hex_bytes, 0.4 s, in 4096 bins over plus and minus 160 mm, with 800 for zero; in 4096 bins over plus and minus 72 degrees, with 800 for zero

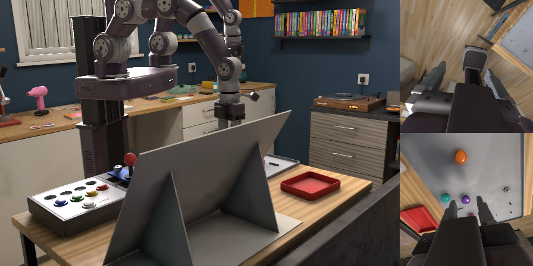R 82 332 1163, 0 100 -1, -55 1 84, 48. L 132 176 1624, 0 100 0, -39 0 -92, 94. Base. Camera 1263, -1 25 97, 100 3 0

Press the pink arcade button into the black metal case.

2F981F95B8008008007DD8017F6802800800800000800800800
